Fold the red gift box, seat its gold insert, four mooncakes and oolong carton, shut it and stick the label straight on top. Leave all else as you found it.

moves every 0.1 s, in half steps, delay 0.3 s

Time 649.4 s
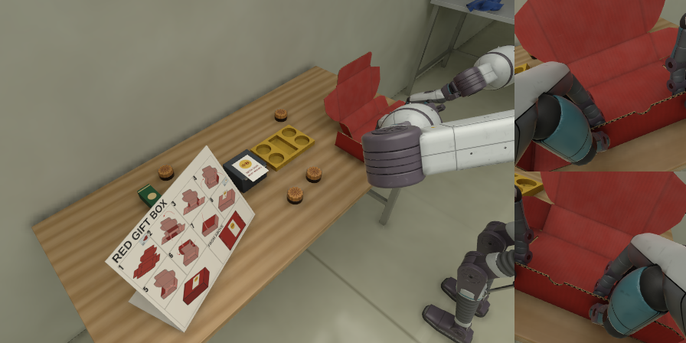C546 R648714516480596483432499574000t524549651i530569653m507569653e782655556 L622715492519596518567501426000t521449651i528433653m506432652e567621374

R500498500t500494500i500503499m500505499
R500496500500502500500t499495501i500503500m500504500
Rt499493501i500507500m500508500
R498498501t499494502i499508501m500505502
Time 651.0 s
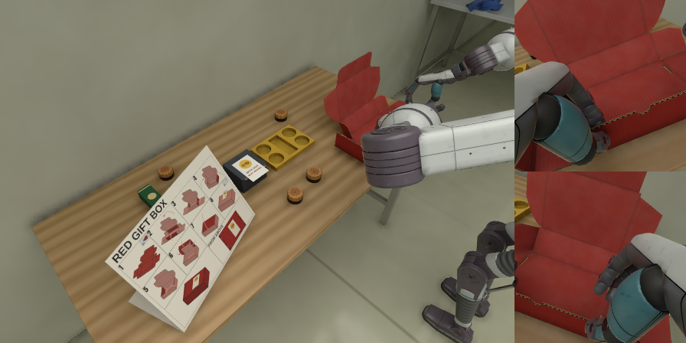C546 R654697524474594478433499574037t521530653i530587654m506587654e794641559 L622715492519596518567501426000t522449651i528433653m506432652e567621374

R526518591479500521500t500495500i500505500m500504500
R511526593477500523500t500498500i500501500m500501500
R498532589476500525500t500496500i500503500m500503500
R489534582476502525500t500498500
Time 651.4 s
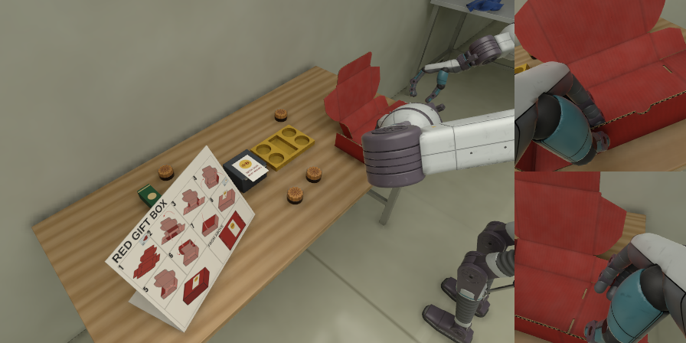C546 R663696541464588468433500574044t521526653i530590654m506590654e814629555 L622715492519596518567501426000t522449651i528432653m506432652e567621374

R489526561484502518500
R493514533493502510500
hold
hold
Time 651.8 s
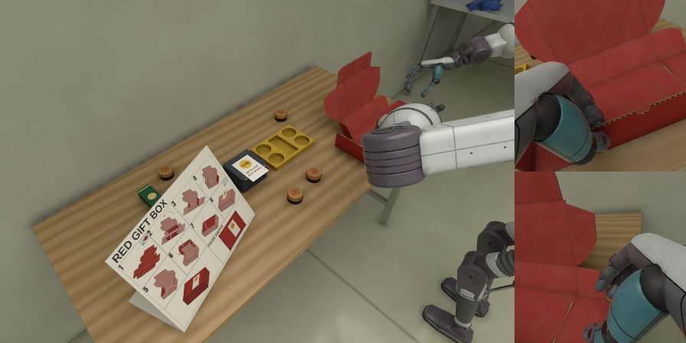C546 R664700558451574454432500574050t521523653i530593654m506593654e817626554 L622715492519596518567501426000t522449651i528433653m506432652e567621374

hold
hold
hold
R495506503
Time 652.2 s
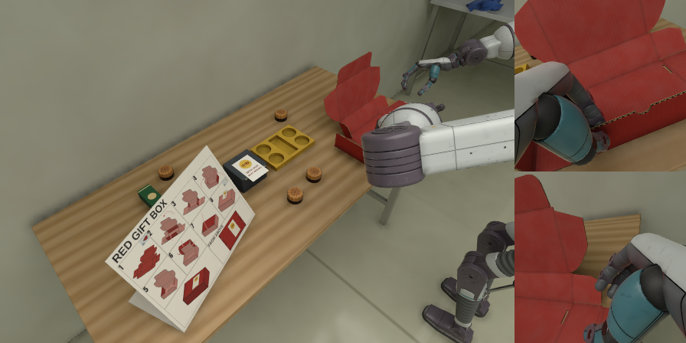C546 R663701562447570453433499574051t521522653i530594654m506594654e816626555 L622715492519596518567501426000t522449651i528433653m506432652e567621374

hold
hold
R497504503
hold
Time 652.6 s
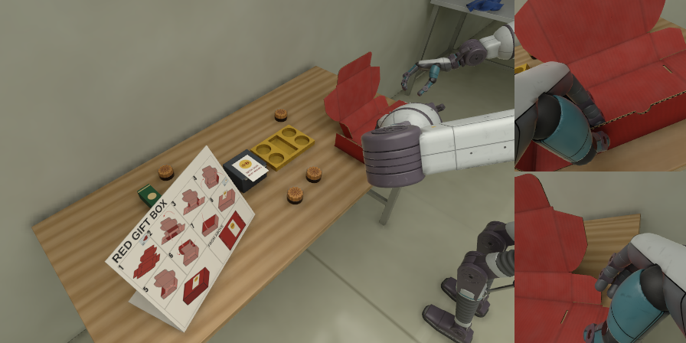C546 R663702562447570453433499574051t521522653i530594654m506594654e816626555 L622715492519596518567501426000t522449651i528433653m506432652e567621374

R494506507501500498500t500498500i500501500m500502500
R479522531504500495500
R463540556506500493500m500501500e450514521
R452552561506500493500t500498500i500503500m500502500e437522524
R448554552506502493500e436528519
R448552531504502493500e440536512
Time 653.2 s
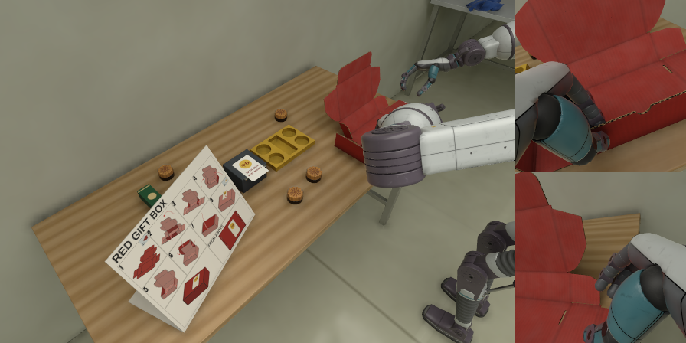C546 R661703564448572454433499574053t521521653i530595654m506595654e814627555 L622714492519596518567501426000t522449651i528432653m506432652e567621374

R451544511504502495500
R453534489
R457526475
R459514470502500501500
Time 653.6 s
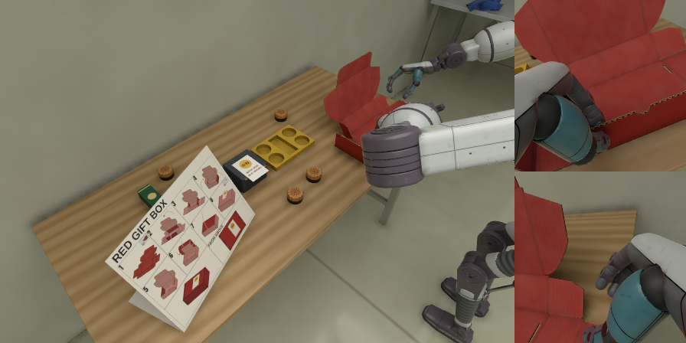C546 R652713574451575456433500574057t521520653i530597654m506597654e801632560 L622715492519596518567501426000t522449651i528433653m506432652e567621374

R463508469
R476504481
R490504493
hold
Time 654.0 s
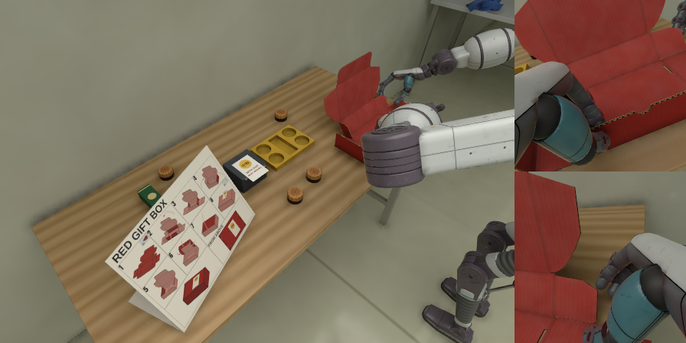C546 R642718569452576457433500574057t521519653i530597654m506597654e793641559 L622715492519596518567501426000t522449651i528433653m506432652e567621374

hold
R516502480
R535500456
R545500442
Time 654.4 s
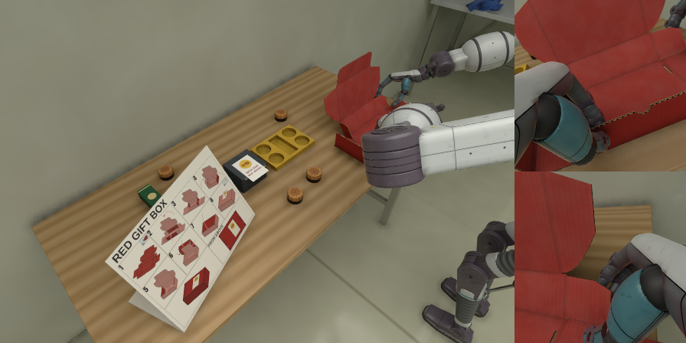C546 R640719567452577457433499574057t521519653i530597654m506597654e793643559 L622715492519596518567501426000t522449651i528433653m506432652e567621374

R539498436i500499500e545506481
R522502429
R502504426
R483504429i500497500
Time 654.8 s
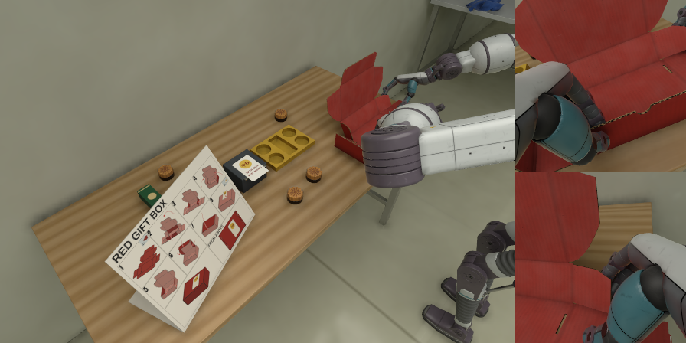C546 R646718560452577458433499575058t521519653i530599654m506597654e800644555 L622715492519596518567501426000t522449651i528432653m506432652e567621374

R466504436
R453504447
R453504460
R476504483
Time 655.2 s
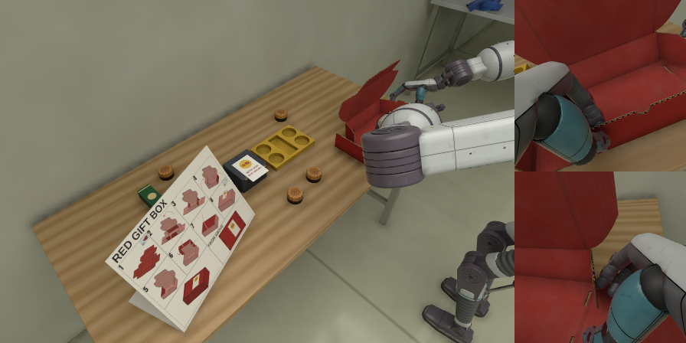C546 R648718545451577458434499575058t521519653i530598655m506597654e804649552 L622715492519596518567501426000t522449651i528432653m506432652e567621374

R507504506
R545504533e538458506
R572506554i500501500
R587504566
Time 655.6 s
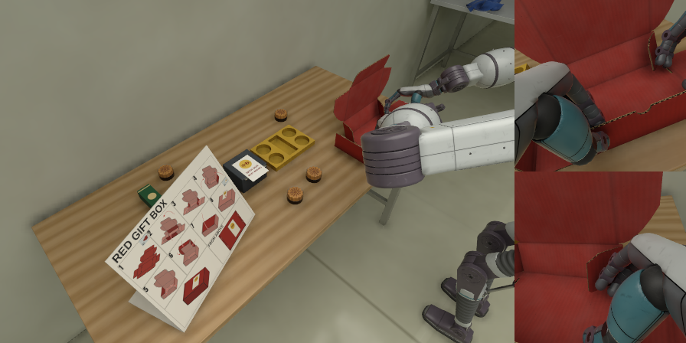C546 R641718536452577457433499574057t521519653i530596654m506597654e798657550 L622715492519596518567501426000t522449651i528433653m506432652e567621374

R593508561i500501500
R590502542i500501500
R587502514
R580502473
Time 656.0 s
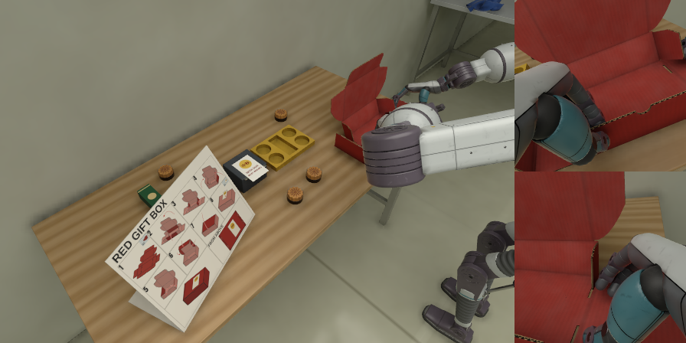C546 R654719545452577458433499575057t521519653i530596654m506597654e808646551 L622715492519596518567501426000t522449651i528432653m506432652e567621374

R569502449
R542502456
hold
hold
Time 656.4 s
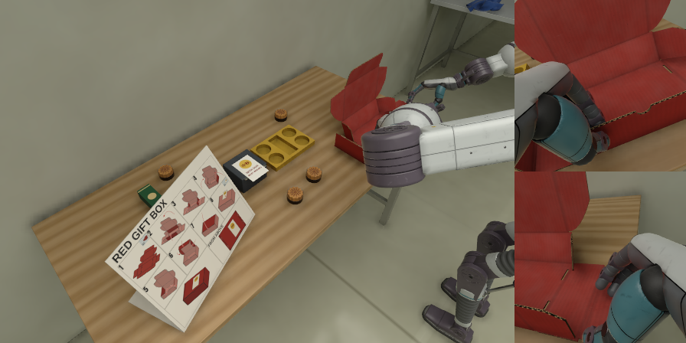C546 R672718548451577458433499575057t521519653i530597654m506597654e823635548 L622715492519596518567501426000t522449651i528433653m506432652e567621374

hold
hold
hold
hold
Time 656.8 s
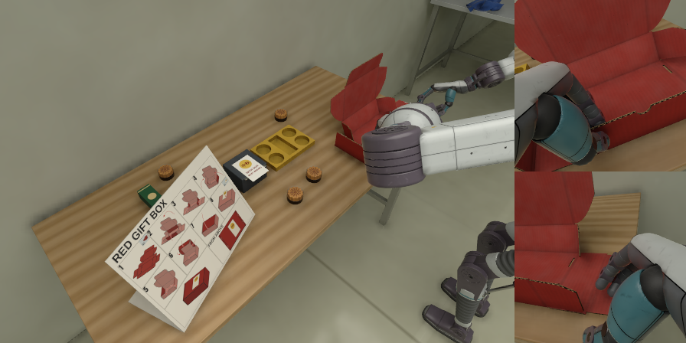C546 R678718542451577458433499575057t521519653i530597654m506597654e828634545 L622715492519596518567501426000t522449651i528433653m506432652e567621374

hold
hold
R478502483498504499500e489520501
R457500467498510499500e480546496
R444500470500512500500
